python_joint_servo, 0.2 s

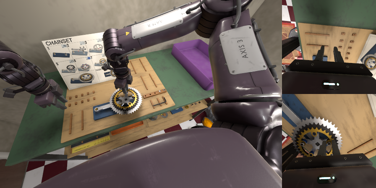R joints 118 17 -116 100 -68 23 115, 464 -48 947, 0 0 -100, 84 -54 0, 18. L joints 126 51 -125 108 -78 19 52, 464 269 969, 0 0 -100, 100 0 0, 30. Torso joints 689. Base. Camera 123 -22 1388, 53 -19 -83, -33 -94 0
right.servo_j([2.055, 0.300, -2.032, 1.754, -1.185, 0.393, 2.000])
right.gripper.move(0.018)
left.servo_j([2.207, 0.895, -2.181, 1.886, -1.366, 0.334, 0.907])
left.gripper.move(0.030)
torso.move(0.689)
base.move(0.000, 0.000, 0.000)

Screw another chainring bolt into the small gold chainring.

right.servo_j([2.102, 0.280, -2.093, 1.765, -1.118, 0.426, 1.537])
left.servo_j([2.206, 0.895, -2.181, 1.885, -1.365, 0.333, 0.907])
